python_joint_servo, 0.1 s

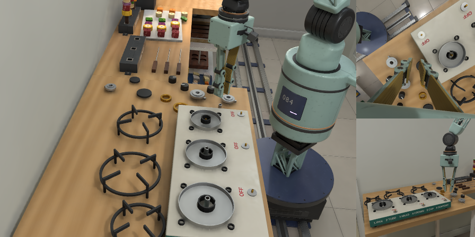R joints 2 21 128 4 30 -102, 589 -10 112, 2 3 -100, 99 12 3, 23. Torso joints 28. Base. Camera 1406 683 743, -54 -60 -59, -77 63 7
arm.servo_j([0.037, 0.361, 2.236, 0.063, 0.526, -1.787])
arm.gripper.move(0.023)
torso.move(0.028)
base.move(0.000, 0.000, 0.000)

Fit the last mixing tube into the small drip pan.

arm.servo_j([0.045, 0.388, 2.282, 0.007, 0.471, -1.755])
